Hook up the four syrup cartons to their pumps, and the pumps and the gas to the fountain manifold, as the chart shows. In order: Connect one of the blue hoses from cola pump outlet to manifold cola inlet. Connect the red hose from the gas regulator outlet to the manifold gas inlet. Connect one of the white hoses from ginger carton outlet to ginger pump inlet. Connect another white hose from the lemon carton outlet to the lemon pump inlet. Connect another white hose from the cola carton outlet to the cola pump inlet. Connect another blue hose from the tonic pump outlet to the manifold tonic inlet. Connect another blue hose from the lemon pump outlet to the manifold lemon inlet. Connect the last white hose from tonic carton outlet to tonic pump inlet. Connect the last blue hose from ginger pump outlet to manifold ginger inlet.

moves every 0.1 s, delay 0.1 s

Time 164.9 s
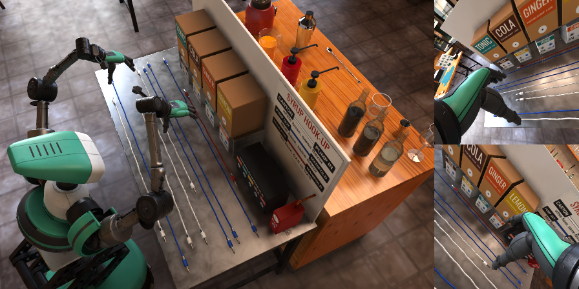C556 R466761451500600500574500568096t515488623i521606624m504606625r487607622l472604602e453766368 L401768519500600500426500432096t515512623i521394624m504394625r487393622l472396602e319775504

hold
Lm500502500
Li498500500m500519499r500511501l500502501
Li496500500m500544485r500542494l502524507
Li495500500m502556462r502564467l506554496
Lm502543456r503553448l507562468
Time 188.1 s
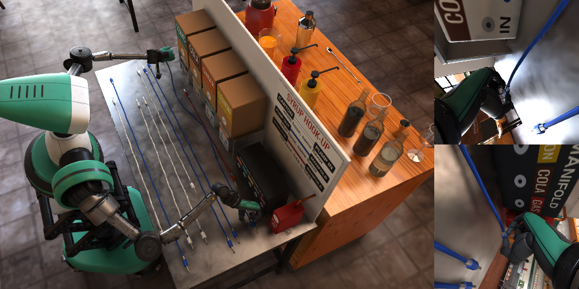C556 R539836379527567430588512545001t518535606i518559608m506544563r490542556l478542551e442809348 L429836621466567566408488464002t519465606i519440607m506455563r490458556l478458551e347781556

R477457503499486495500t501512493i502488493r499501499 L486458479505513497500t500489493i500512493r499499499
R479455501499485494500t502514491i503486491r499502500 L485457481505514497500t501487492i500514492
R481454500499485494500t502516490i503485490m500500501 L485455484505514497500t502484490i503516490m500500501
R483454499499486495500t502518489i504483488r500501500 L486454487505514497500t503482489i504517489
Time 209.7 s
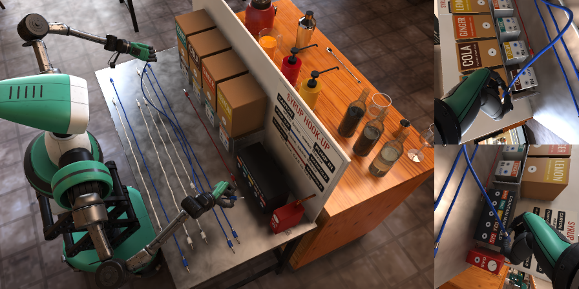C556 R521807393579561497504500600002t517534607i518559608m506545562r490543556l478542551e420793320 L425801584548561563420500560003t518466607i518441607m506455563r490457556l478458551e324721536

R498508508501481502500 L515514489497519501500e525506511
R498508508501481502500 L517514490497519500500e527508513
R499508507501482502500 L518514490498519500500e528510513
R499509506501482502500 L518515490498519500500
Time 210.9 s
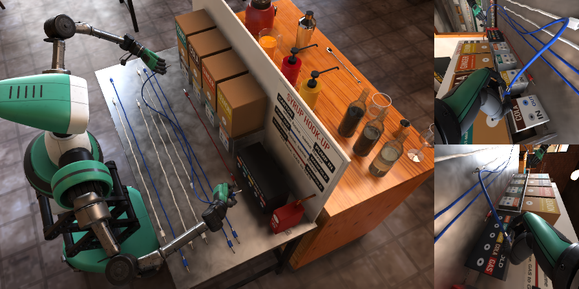C556 R520814401569564534458497591003t517534607i519559608m506546562r489544555l478542550e427793324 L439812575570564531458503591003t517466607i518441607m506454561r490456555l477458550e345728544

L501499500i502510494m500500501
hold
hold
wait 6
Rt502510495r500499500
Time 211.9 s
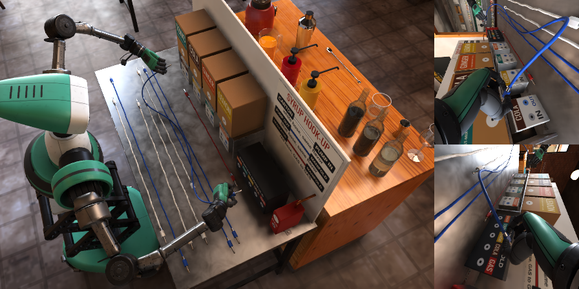C556 R520814401569564534458497591003t517534607i519559608m506546562r489544555l478542551e427793324 L439812575570564531458503590003t517466607i518441607m506454562r490457555l478458550e345728545

R502505501499499502500 L503505501499501502500
R508519504498499505500 L509518504497502506500e516514508
R514531506497499508500 L514530508496501509500
R516536507496499509500t501512494m500499500 L516536509496501510500t502488494r500500501
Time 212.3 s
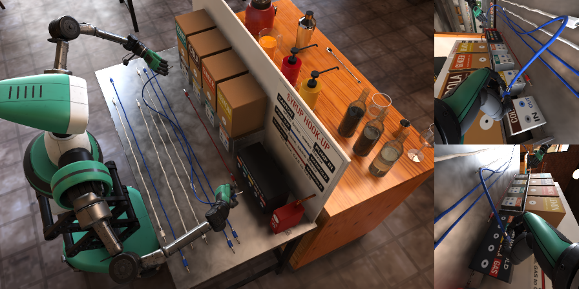C556 R522820402565568533457496590003t518534607i519559608m506546562r490543556l478542551e429794326 L442817576567569527459504591003t517466607i518441607m506454562r490457555l478458550e349731546

R516533507496499508500t502514493i502487492 L517533507496502509500t502486492i503513492e530526508
R514528507496500507500t502516491i502485490 L515527506497501508500t502483491i503515491l500500501e523526507
R513520507497500505500t502519489i503483488 L513520507498500505500t503481489i504516489e518523505
R512513506t502521487i504481487 L513513506499500502500t503479487i504518488e515519503
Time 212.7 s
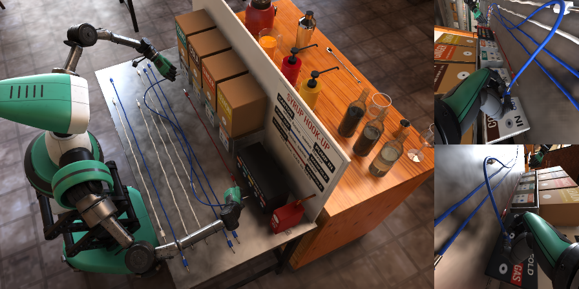C556 R529834405556577530457496590002t519534607i519558608m506545562r490543556l478542551e438801337 L449831579558579522460503592003t518466607i519441607m506454562r490457556l478458551e362742549

R511507505t502523485i504480485 L510507505t503477485i504520486e509513502
R505504503t502520488i503482487 L505503502500500500500t502480487i504517488r500500499e503508502
Rt501515491i502486490m500501499r500501499l500500499 Lt502484491i503514491m500500499l500500499
Rt501511495i502490494 Lt501489494i502510494r500499498
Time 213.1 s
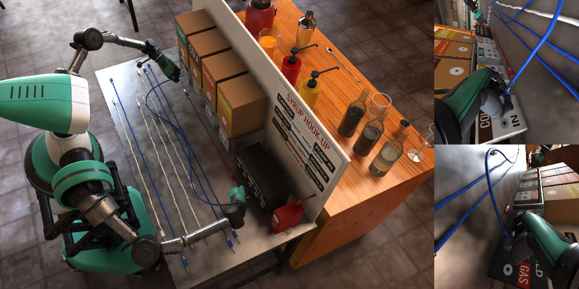C556 R532837407555578530457496590002t519534607i519559608m506545562r490543556l478542551e442803343 L452834581557580521460504592003t518466607i519441607m506454562r490457556l478458551e366748550

Lr500500499
Rm500500501 Lm500500501l501500500
hold
hold
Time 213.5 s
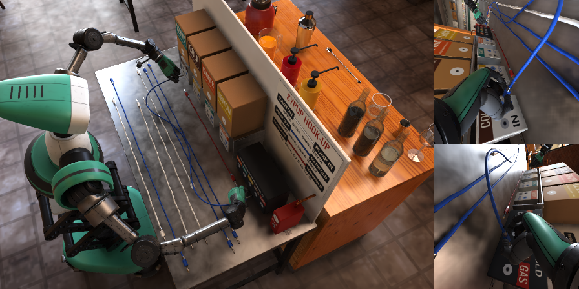C556 R532837407555578530457497590003t518534607i520559608m506546562r490544555l478542550e441803342 L452834580557579521460504592003t518466607i519441607m506455562r490457555l478458550e366748550

R502498499
R504497499
hold
R501499500
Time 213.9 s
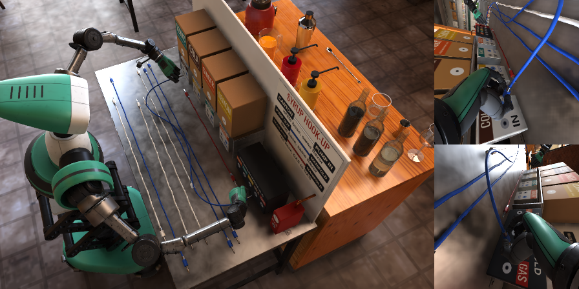C556 R533836407555578530457496590002t518534607i520559608m506546562r490544555l478542550e442803343 L452834580557579522460504592003t518466607i519441607m506454562r490457555l478458550e366748550

hold
hold
R502499501 L503499502
R504499502 L506498504
R506499503 L508499504
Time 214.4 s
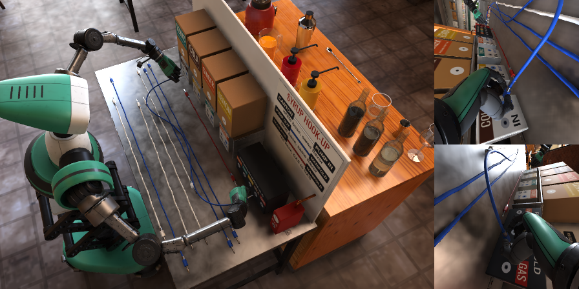C556 R534836407555578530457496590002t518534607i520559608m506546562r490544555l478542550e443803344 L453834581557579522460504592003t518466607i519441607m506454562r490457555l478458550e367748550

R507499504 L508500503
R507499504 L508499503
R507499503 L506500503
L504500502
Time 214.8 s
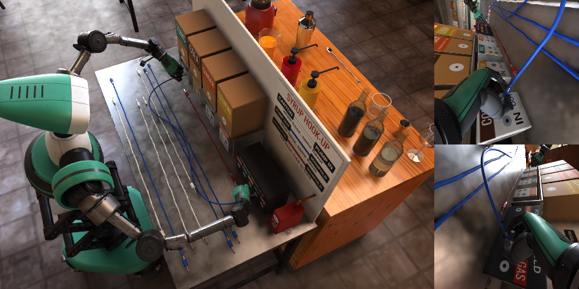C556 R537836408555578530457496590002t519534607i520559608m506546562r490544555l478542550e445803347 L457834583557579521460504592003t518466607i519441607m506454562r490457555l478458550e370750550

R501499501
hold
hold
hold
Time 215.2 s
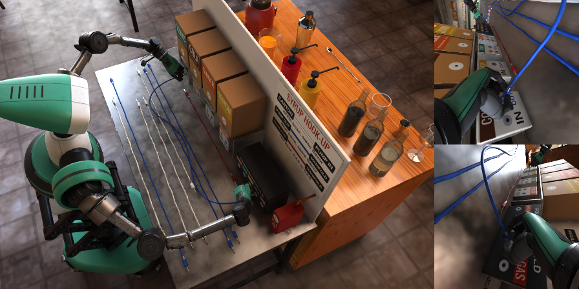C556 R538836409555578530457497590002t519534607i520559608m506546562r490544555l478542550e446803348 L457834583557579521460504592003t518466607i519441607m506454562r490457555l478458550e371751550

L499499500
hold
L499499500
hold
Lt503489494i501509495r500500501
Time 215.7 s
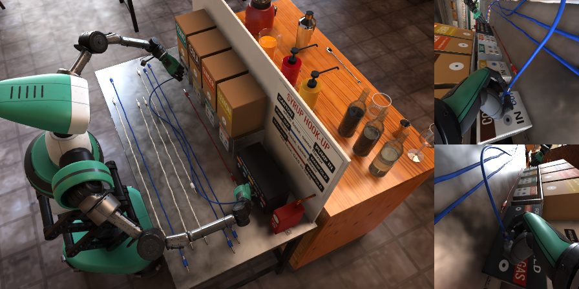C556 R538836409555578530457496590002t519534607i520559608m506546562r490544555l478542550e446803348 L457834583557579522460504592003t518466607i519441607m506454562r490457555l478458550e371751550

hold
R500500500500500499500
R500500500503500494500 L499500500502499495500
R500501500505500489500 L499500500505498489500
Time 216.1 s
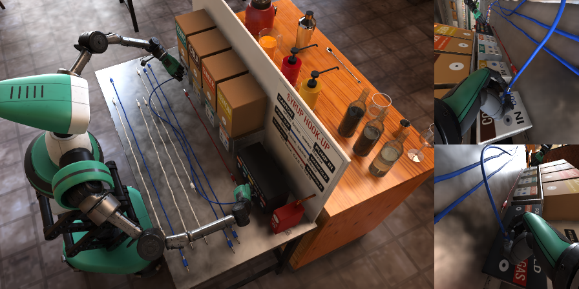C556 R538836409557577530457497590002t519534607i520559608m506546562r490544555l478542550e446803348 L457834583558579522460504592003t519466607i520441607m506454562r490457556l478458550e371751550

R499501500506501488500 L499500500506498487500t501487493i501512493l500500501
R500500500505501491500 L499499500505498490500t502485491i502514492
R502499501501500498500 L502499501501499498500t502482490i503515491
R505499503498500504500 L505499503498500504500t503480488i504517489
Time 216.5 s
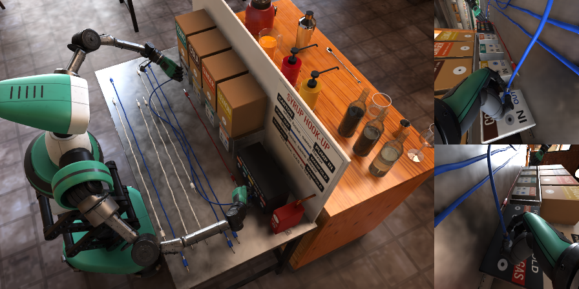C556 R538836409567566534457496590002t519535607i520559608m506546562r490544555l478542550e441807345 L457834583568568529458503591003t519466607i518441607m506454562r490457556l478458551e362752553

R508500504t502513493i501488493r500499501l501500501 L507500505498500504500t502478486i504519487
R510500505t502515491i501486491 L508500505t502478485i505520486
R508500504500500501500t502518490i501484490 L507500504
Rt502519489i500482488
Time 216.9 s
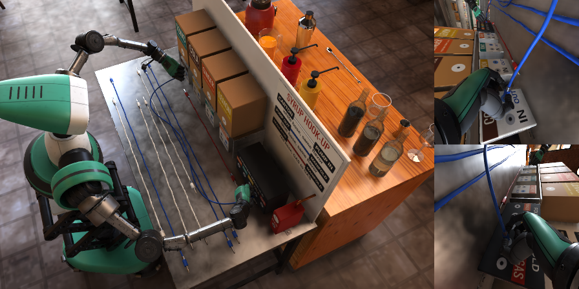C556 R541836410564569533457496590002t520535606i521559608m506546562r490543556l478542551e444806348 L460833584565571527459503591003t520465607i518441607m506454562r490457556l478458551e367753552

Rt502521487i503480487
Rt501523486
Ri504480486
Rt500518490i503484491 Lt501482490i503516491
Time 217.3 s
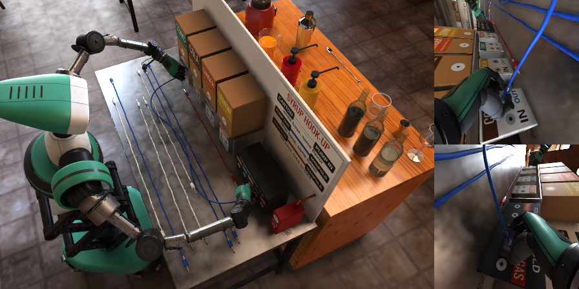C556 R541836411564569534457496590002t521535607i518559607m506546562r490543556l478542551e444806349 L460833584565571527459504591003t520465607i518441607m506454562r490457556l478458551e367753551

R502501500t500506497i501494497 Lt500494497i501506497
R501501499t500499500i499500500e500496497 L500501502t500501500i500499500
Rt500498500i499501500e500496498 L500501501t500502500
R500500500t500497500i500502500 Lt500503500i499498500
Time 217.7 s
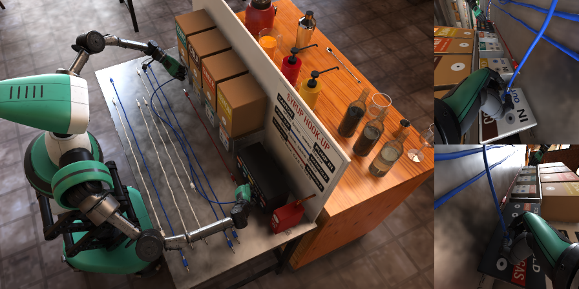C556 R541836410564569533457496590003t521534607i518559608m506546562r490543556l478542551e444805348 L460833584565571527459503591004t520466607i518440607m506454562r490457556l478458551e367753551

R498500500499500499500t500497500i500502500 L499500499501500500500t500503501i499498500
R497500499498500497500t499494501i499506500m500499502r500499501l500499501 L498500499503500499500t500506500i499494500m500501502r500501501l500501501
R495500498497500494500t498494500i499507500m500498506r500500503 L495500498507500497500t499506501i499493500m500502506r500500503l501502504
R493500497497499491500t497495500m500498507r500499504l501498505 L493500496510501496500t498505500m500502507r500501504l500501503
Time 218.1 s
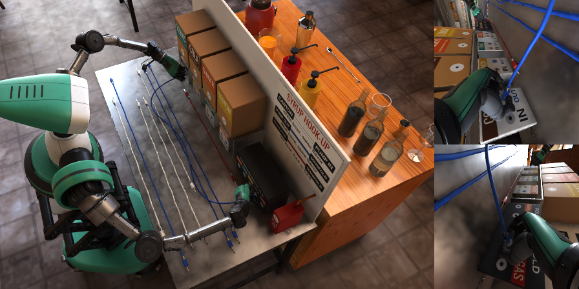C556 R540836410566568532457499590010t520529607i518564608m506545564r490542557l478542551e443805347 L460834584566569530458501591010t520471607i518436607m506455563r490457557l478458552e366752552

R491501497496499489500m500499507r500498507l501499503 L493500495511501495500t498502499m500501507r500503505l501502505
R491501497496499489500m500500506l501498506 L493500496511501495500m500500506r500502506l500500503
R491501497496499489500r500499504l500499504 L493500496511501495500t499500499l500500503
R492501497496500490500m500500503r500500502l500499504 L494500496511501495500m500500503l500500502
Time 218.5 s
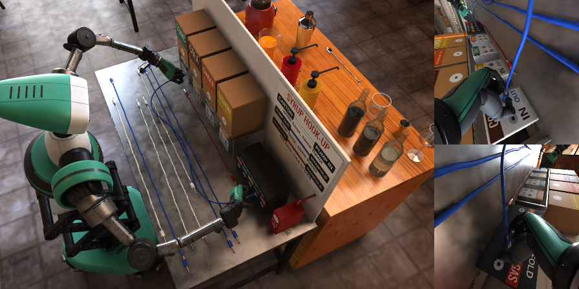C556 R537836409576558529457511590015t518526607i517568608m506543572r490540563l479539556e438805340 L457834583571559539459489591015t518474606i517432607m506457572r490460563l478460557e358751553

R495500498498500494500r500500502 L497500497507500497500r500500502
R498500500 L499499499502500499500
Rt499500499 Ll501500501
hold
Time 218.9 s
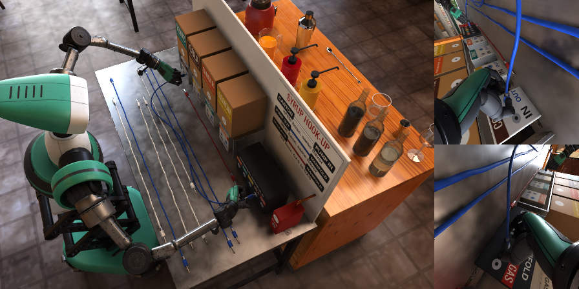C556 R535836408580553528458517589015t518525607i517568608m506543574r490540566l478539559e435805337 L456833582573552544459483589015t517474606i517432607m506457574r490460566l478460558e352752555

hold
R499499500 Ll500501501
Rt500502500i500497500 L499500499t500497500i500502500
R500499500t500504500i500495500 Lt500495500i500505500
hold
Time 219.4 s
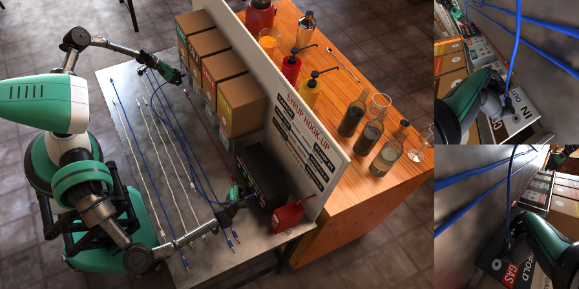C556 R535836408580553528458517589014t517526606i517567608m506543574r490540566l478539559e434805337 L456833582573552544459483590014t517473606i517432607m506457574r490460566l479461560e352752555

Rt501504500i501495500 L500499500i500505500
Ri501495500 Li500505500
Ri500495500 Lt500499500i500505500
Rt500502500i500495500 Lt500498500i500505500
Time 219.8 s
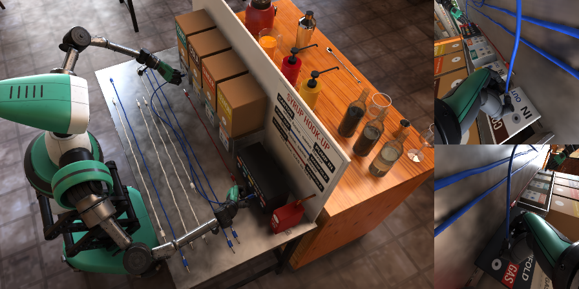C556 R535836408580553528458517589006t518531606i518561608m506543574r490540566l478539559e435805337 L455833582573552544459483590006t517469606i518439608m506457574r490460566l478461560e352752555

Rt499503500i500495500 Lt500497500i500505500
Rt500504500i501495500 Lt500497500i500505500
Rt500504500i501495500 Lt500502500i501505500
Rt500499500i500499499 Lt501497498i501504498
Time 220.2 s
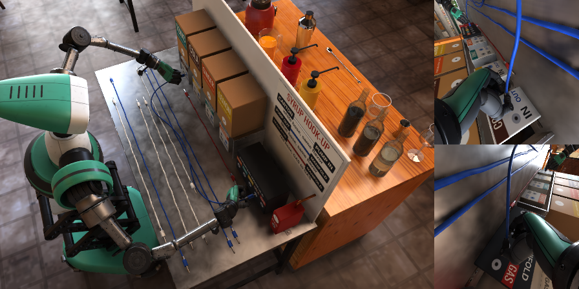C556 R535836408580553528458517589001t517534606i519556608m506543574r490540566l478539559e435805337 L455833582573552544459483590002t517467607i518443609m506457574r490460566l478461560e352752555

Rt501508496i502491495m500500498r500500499l501500499 Lt501488493i502511492m500500498r500500498l501499498
Rt502517490i503484488m500500497r500500497l501501497 Lt502483491i503513490m500500497r500500497
Rt503523486i504479484m500500497 Lt501489494i500510493m500500497l501500497
Rm500500497r500500497 Lt501489495i498510494m500500497r500500497l501500497
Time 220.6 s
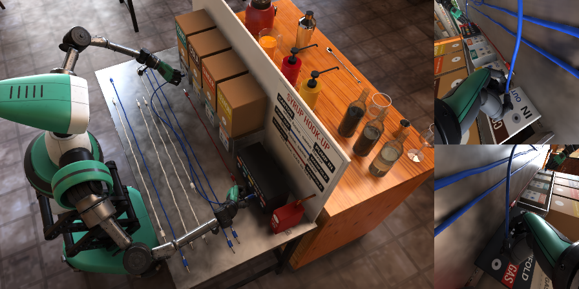C556 R535836408580553528458517589000t518534606i520555608m506543572r490540564l479539557e435805337 L455833582573553544459483590000t517465605i522445608m506457572r490459564l479460558e352752555

R501499500t503523485i504478483m500500497r500500497l500500498 L501499500t502490495m500500497r500500497
R502499501m500500497l500500498 L502499500t502488495i499511493m500500497l500500498
R504499501m500500497r500500497l500500498 L504498502t503486492i503515491m500500497r500500497l500500498
R505499502500500499500m500500497r500501497l501501498 L505498503t503483490i504516489m500500497l500500498
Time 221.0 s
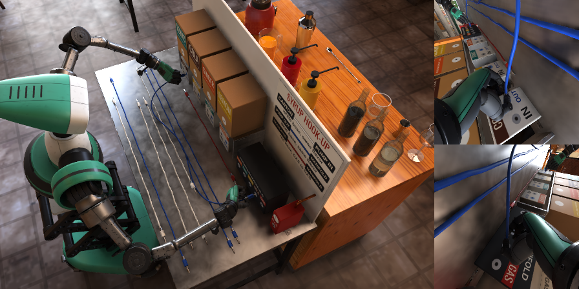C556 R535836408580553528458517589000t517535607i519555609m506543568r490540561l479540555e435805337 L455833582573553543459483590000t517466606i518444608m507457568r490460561l479460555e352752555

R505499502 L505499503t503481488i504518487m500500497r500499497l500499498
Rm500500497r500501497l500501498 Lt503479487i505520486m500500497l500499498
Lt503477485i505521484r499499498
Lm500499498r499499498l500499498
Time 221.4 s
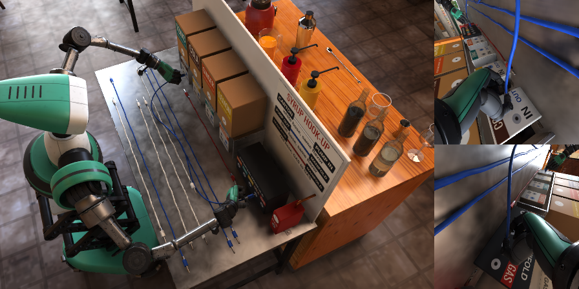C556 R535836408580553528458517589000t517535607i519555609m506543565r490541558l479541552e435805337 L456833582573553543459483590000t517466607i519444608m507457565r491459558l479460552e353752554

Rm500501498r500501499l500501499 L505499503
R508500503 L508499504r500499499l500499499
R511500504 L511500505
R514500506 L514500507
R517500507 L517500508
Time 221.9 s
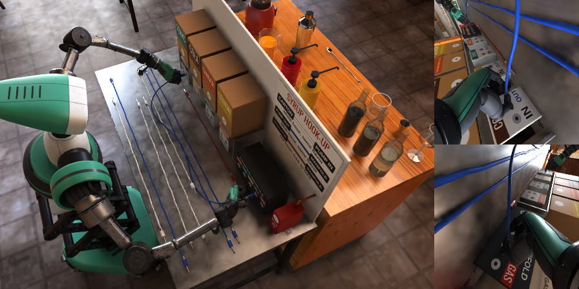C556 R536835408580553528458517589000t518535606i519555608m506544563r490542556l478542551e435805338 L456833582573553543459483590001t518466607i519444608m507456563r490458556l478458551e354752554

R517501508 L519500510
R515501507 L516500509
R513500505 L514499507
hold
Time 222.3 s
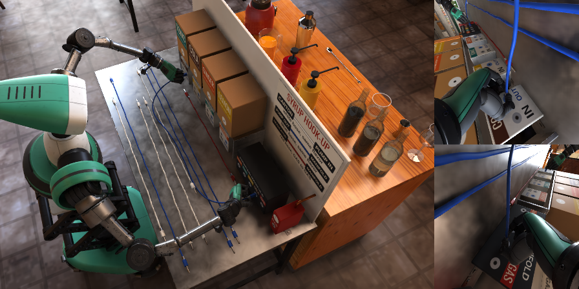C556 R538835410580553528458517589001t520534606i519555608m506544563r490542556l478542551e438806341 L459833583573553543459483590001t521466606i519445607m507456563r490458556l478458551e358753554

R513501505 L513500507
hold
R512501505 L512500507
R509501503 L509500505
R505501500 L505500503
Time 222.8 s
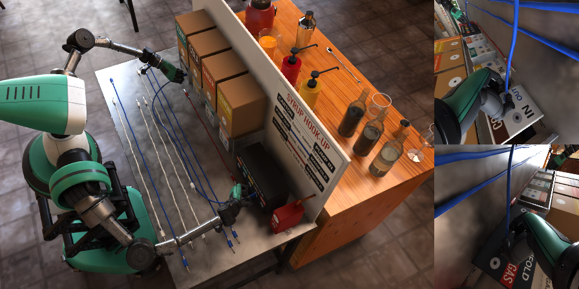C556 R538835410580553528458518589001t520534606i519555608m506544563r490542556l478542551e438806341 L459833583573553543459483590001t521466606i519445607m507456563r490458556l478458551e358753554

R501501498 L500500501
R498501497i505478484m500501500r499501499 L497500500t500477486i504520487m500499499r500499500
R497500498t500517490i503485489m500500502r500500501l501499501 L497500500t499484490i503513491m500500502r500500501l500501501
R498500498t499504497i500500496m500498507r500498506l501498505 Lt497498497i500499498m500500506r500501506l500501503
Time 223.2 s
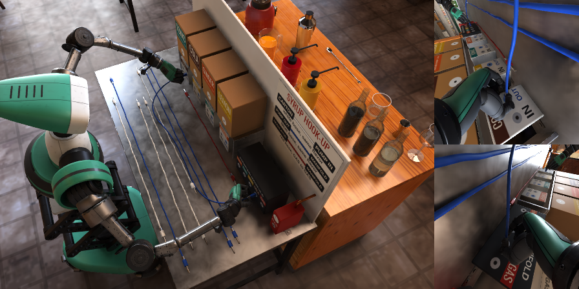C556 R538836409581552528458517589000t519535607i519555609m506545563r490542556l478542551e437806339 L459833583573552543459483590000t521465607i519445608m507455563r490458556l478458551e355752554

Rt499493500i499511499m500500508r500498505l500499505 Lt496507499i498489500m500503509l501503506
Rt499491501i498513499m500500509r500499508l500499504 Lt496510500i498487500r500502508l501502507
Rt499489501i498513500 Lt497510501i498488501r500501505
Rt499494500i499505500m500499503r500500504l500500502 Lt499505500i499495500m500499503r500501503
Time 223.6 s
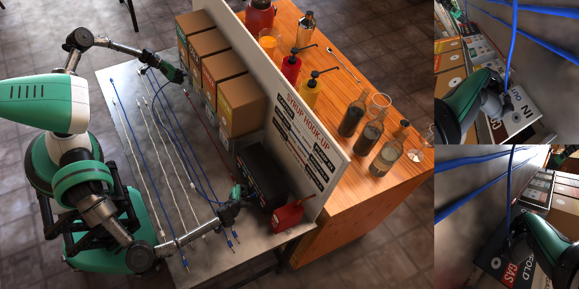C556 R537836409581552528458517589008t518530607i518564608m506544571r490540562l478540556e436806339 L458833583573553543459483590008t517470606i518436607m507458571r490459562l479461556e355752554

Rt500498499m500500501l500500502 Lt500501500i500499500r500500501l500500501
Rt500501499 Lt501499500i500501500r500500501l500500501
Ri500499500
R501499501l500499501 L501499500
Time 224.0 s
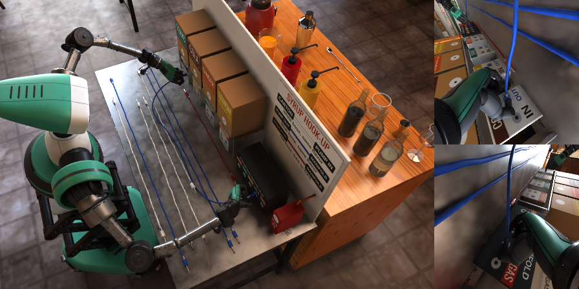C556 R537836409581552528458517589016t517525606i517569608m506544574r490540566l478540558e436806339 L458833583573553544459483590016t517475606i517431608m507457574r490460566l479461559e355752554

hold
R500499500 L500498500
R499497499l501500501 L499496500
R498494499 L498494499
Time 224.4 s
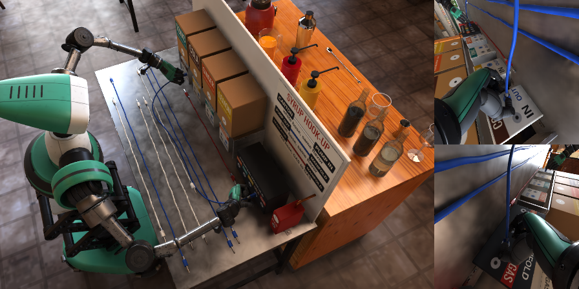C556 R538835409581552528458517589015t517526606i517568608m506544574r490540566l478539559e436806339 L458833583573553544459483590015t517474606i517432608m507457574r490460566l479461560e355752554

R495488498 L495489498
R491483496501501501500 L491483496499498500500
R484478491502505503500 L483479492496495500500
R478475488503509505500e485472471 L476477489494492501500
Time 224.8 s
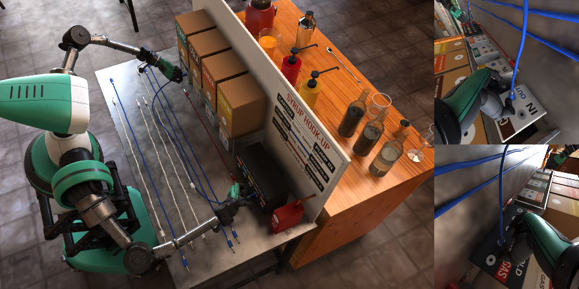C556 R536831408580553527459517590015t517526606i517568608m506544574r490540566l479539560e435803336 L456828582573553544458483589015t517474606i517432608m507457574r490460566l479461560e351749554

R477476489504509506500 L475479489494491501500
R479481490504508505500 L478484490494492501500
R481484491503508505500 L480487491494492501500
R482484493503508505500 L481486492494492501500
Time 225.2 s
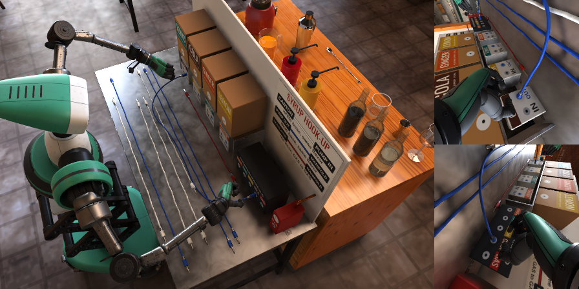C556 R526821403579557520470509595015t517526606i517568608m506544574r490540566l479539560e428791324 L446820578567557548448491585015t517474606i517432608m507457574r490460566l479461560e338742551

R481483494504507505500e484495490 L480485491493491501500
R479483492504508506500e480520495 L478484490493491501500
R482484489503508505500 L480485491495492501500
R490490492501505503500 L489491495497496501500
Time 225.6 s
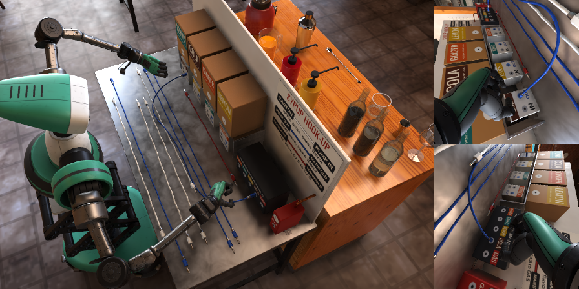C556 R517814400576563514481501598015t517526606i517568608m506544574r490540566l479539560e421787319 L436814574560563550437498578015t517474606i517432608m507457574r490460566l479461560e328735547

L497498499
hold
hold
hold
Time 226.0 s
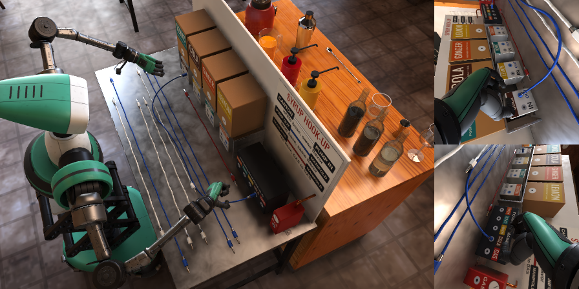C556 R515812397575565511485500599015t517526606i517568608m506544574r490540566l479539560e418790319 L433812573558565550434500575015t517474606i517432608m507457574r490460566l479461560e326733545

hold
R499499500
R499499500 L500499499
hold
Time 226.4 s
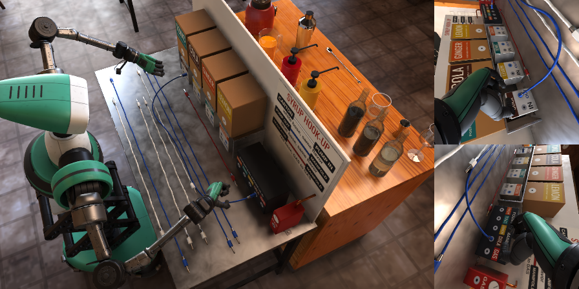C556 R515812397575565511485500599015t517526606i517568608m506544574r490540566l479539560e418790319 L433812572558564550434500575015t517474606i517432608m507457574r490460566l479461560e326732545

hold
hold
Le502498499
Le507493497
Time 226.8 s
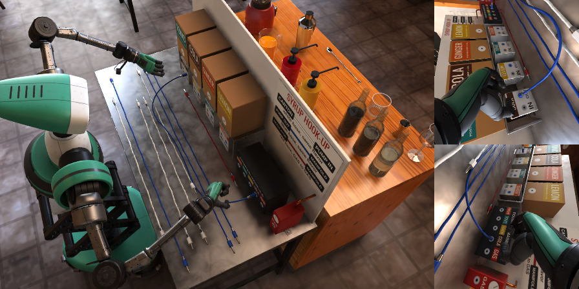C556 R515812397575565511485500599015t517526606i517568608m506544574r490540566l479539560e418791319 L433812572558564550434500575015t517474606i517432608m507457574r490460566l479461560e326732545

Le511488495
Le513487495
Le515486494
Le517485493
